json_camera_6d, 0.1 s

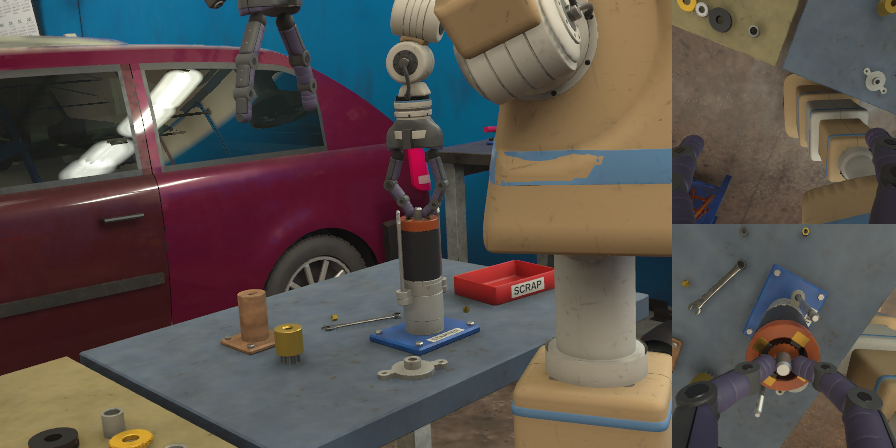R 134 -25 1362, 7 98 19, 91 1 -41, 11, tips 0 -15 146, 0 13 147. L -63 -133 921, 7 98 19, 43 -21 88, 126, tips 0 75 146, 0 -74 147. Base. Camera 470, -7 -98 -19
{"right": {"position": [0.134, -0.025, 1.362], "rotation": [0.404, -0.205, 0.891, 0.912, 0.015, -0.410], "gripper": 0.011, "thumb": [0.000, -0.015, 0.146], "index": [0.000, 0.013, 0.147]}, "left": {"position": [-0.063, -0.133, 0.921], "rotation": [-0.901, -0.017, 0.434, 0.428, -0.206, 0.880], "gripper": 0.126, "thumb": [0.000, 0.075, 0.146], "index": [0.000, -0.074, 0.147]}, "base": [0.000, 0.000, 0.000]}

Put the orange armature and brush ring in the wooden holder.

{"right": {"position": [0.134, -0.025, 1.362], "rotation": [0.404, -0.205, 0.891, 0.912, 0.015, -0.410], "gripper": 0.000, "thumb": [0.000, 0.006, 0.135], "index": [0.000, -0.018, 0.129]}, "left": {"position": [-0.063, -0.133, 0.921], "rotation": [-0.901, -0.017, 0.434, 0.428, -0.206, 0.880], "gripper": 0.126, "thumb": [0.000, 0.075, 0.146], "index": [0.000, -0.074, 0.147]}, "base": [0.000, 0.000, 0.000]}
